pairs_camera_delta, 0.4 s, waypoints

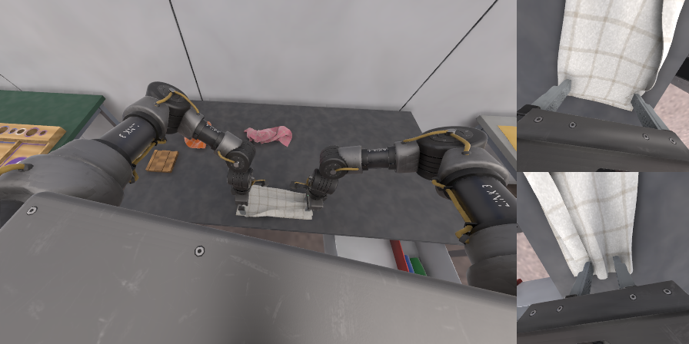R 211 137 738, 0 51 86, 7 -86 51, 37. L -59 119 748, 0 50 86, -7 86 -50, 109. Base. Head 12 60. Camera 1523, 0 -50 -87

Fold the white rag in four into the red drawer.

R: position x=+1 y=+9 z=-1 rotation rx=-0.1 ry=+0.0 rz=+0.0 grip=+8 | L: position x=+0 y=+1 z=+2 rotation rx=-0.1 ry=+0.0 rz=-0.1 grip=+1 | base forward=+0 left=+0 turn_left=+0.0
